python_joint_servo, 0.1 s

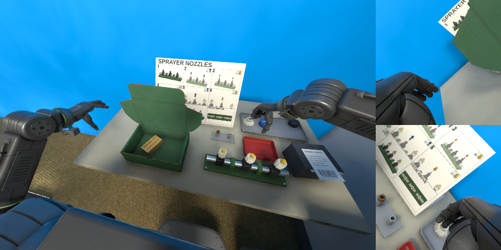R joints 102 58 -96 119 72 -64 48, 508 -170 143, -1 1 -100, 94 33 0, 62, tips 12 2 105, 17 76 105, 3 77 105, -11 77 102, -23 77 91. L joints -26 48 50 128 63 -62 3, 418 453 127, 42 0 -91, -91 0 -42, 81, tips 13 10 103, 18 -89 104, 3 -89 105, -11 -90 102, -24 -88 86. Torso joints 615. Base. Camera 130 18 485, 66 15 -73, 22 -98 0
right.servo_j([1.781, 1.017, -1.667, 2.082, 1.253, -1.116, 0.833])
right.gripper.move(0.062)
right.move_thumb(0.012, 0.002, 0.105)
right.move_index(0.017, 0.076, 0.105)
right.move_middle(0.003, 0.077, 0.105)
right.move_ring(-0.011, 0.077, 0.102)
right.move_little(-0.023, 0.077, 0.091)
left.servo_j([-0.447, 0.830, 0.873, 2.227, 1.106, -1.078, 0.044])
left.gripper.move(0.081)
left.move_thumb(0.013, 0.010, 0.103)
left.move_index(0.018, -0.089, 0.104)
left.move_middle(0.003, -0.089, 0.105)
left.move_ring(-0.011, -0.090, 0.102)
left.move_little(-0.024, -0.088, 0.086)
torso.move(0.615)
base.move(0.000, 0.000, 0.000)

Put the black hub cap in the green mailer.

right.servo_j([1.732, 1.056, -1.679, 1.880, 1.237, -1.075, 0.761])
right.move_thumb(0.012, 0.002, 0.104)
right.move_index(0.017, 0.077, 0.105)
right.move_little(-0.023, 0.079, 0.091)
left.servo_j([-0.447, 0.831, 0.873, 2.227, 1.105, -1.078, 0.045])
